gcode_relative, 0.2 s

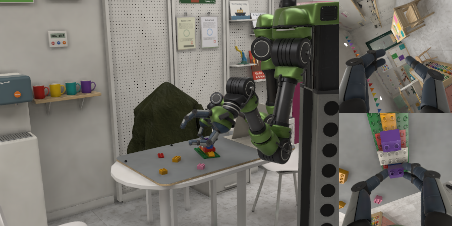R 366 -351 827, -5 1 -100, -98 -21 5, 26, tips 0 -21 144, 12 22 146, -12 23 146. L 491 550 1113, 91 28 -29, -39 38 -84, 43, tips 0 30 145, 12 -29 146, -12 -29 146. Base. Camera 512 1730 1422, 3 -98 -20, -100 -2 -4

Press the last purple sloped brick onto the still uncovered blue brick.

T1 G91 G1 X1.7 Y-0.2 Z-0.2 A-0.7 B0.9 C-0.5 S10.9
T2 G91 G1 X-0.3 Y0.1 Z0.1 A0.0 B0.0 C0.0 S43.1
